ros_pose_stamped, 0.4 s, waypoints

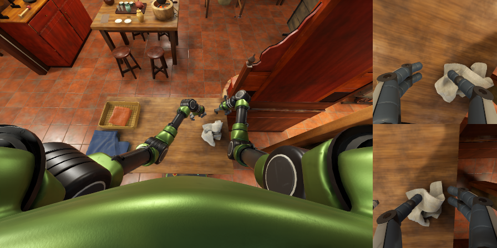R 569 -275 961, 10 0 -99, 4 -100 1, 50, tips 0 -34 146, 12 33 147, -12 33 146. L 542 -90 936, 6 -4 -100, 18 -98 5, 49, tips 0 34 145, 12 -33 147, -12 -33 146. Base. Head 0 66. Camera 94 -1 1810, 41 0 -91, 0 -100 0
right_pose: {position: {x: 0.5688, y: -0.2746, z: 0.9605}, orientation: {x: 0.998, y: 0.021, z: 0.052, w: 0.003}}
right_gripper: {position: 0.0497}
right_thumb: {thumb_x: 0.0000, thumb_y: -0.0340, thumb_z: 0.1457}
right_index: {index_x: 0.0115, index_y: 0.0329, index_z: 0.1466}
right_middle: {middle_x: -0.0115, middle_y: 0.0326, middle_z: 0.1463}
left_pose: {position: {x: 0.5417, y: -0.0896, z: 0.9358}, orientation: {x: 0.995, y: 0.091, z: 0.027, w: 0.020}}
left_gripper: {position: 0.0495}
left_thumb: {thumb_x: 0.0000, thumb_y: 0.0339, thumb_z: 0.1454}
left_index: {index_x: 0.0115, index_y: -0.0325, index_z: 0.1466}
left_middle: {middle_x: -0.0115, middle_y: -0.0328, middle_z: 0.1465}
base: {forward: 0.0000, left: 0.0000, turn_left: 0.000}
head: {pan: 0.000, tilt: 1.149}

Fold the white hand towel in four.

right_pose: {position: {x: 0.4317, y: -0.2337, z: 0.9261}, orientation: {x: 0.999, y: 0.043, z: 0.024, w: 0.001}}
right_gripper: {position: 0.0555}
right_thumb: {thumb_x: 0.0000, thumb_y: -0.0365, thumb_z: 0.1457}
right_index: {index_x: 0.0115, index_y: 0.0354, index_z: 0.1466}
right_middle: {middle_x: -0.0115, middle_y: 0.0351, middle_z: 0.1463}
left_pose: {position: {x: 0.5302, y: -0.1305, z: 0.8990}, orientation: {x: 0.994, y: 0.112, z: 0.014, w: 0.007}}
left_gripper: {position: 0.0552}
left_thumb: {thumb_x: 0.0000, thumb_y: 0.0364, thumb_z: 0.1454}
left_index: {index_x: 0.0115, index_y: -0.0350, index_z: 0.1466}
left_middle: {middle_x: -0.0115, middle_y: -0.0353, middle_z: 0.1465}
head: {pan: 0.002, tilt: 1.149}
